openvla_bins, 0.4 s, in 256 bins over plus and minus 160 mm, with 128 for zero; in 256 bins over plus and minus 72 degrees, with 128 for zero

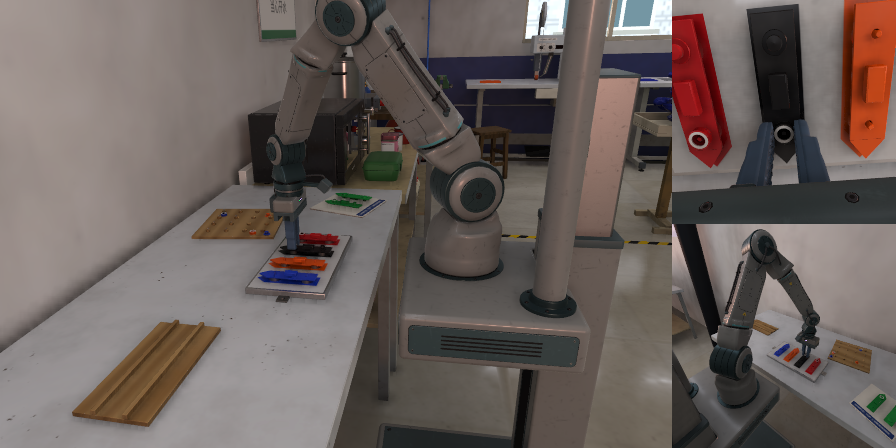R -101 42 1180, 4 93 37, -20 37 -91, 16. Base. Camera 499, -3 -93 -36

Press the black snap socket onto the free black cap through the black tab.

128 123 126 128 128 128 73 128 128 128
